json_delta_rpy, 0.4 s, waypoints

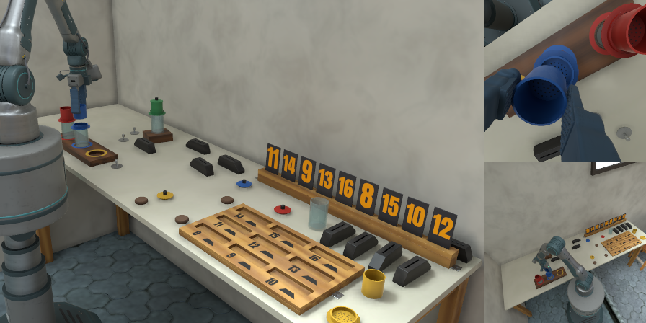R 355 312 176, 1 -1 -100, 64 76 0, 52. Base. Camera -262 -1631 740, 55 75 -37, 81 -58 3

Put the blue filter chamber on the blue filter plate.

{"arm": {"position": {"x": -0.7, "y": 9.6, "z": -15.6}, "rotation": {"roll": 0.6, "pitch": 0.1, "yaw": 0.0}, "grip": 0.54}, "base": {"forward": -0.1, "left": 0.1, "turn_left": 0.0}}
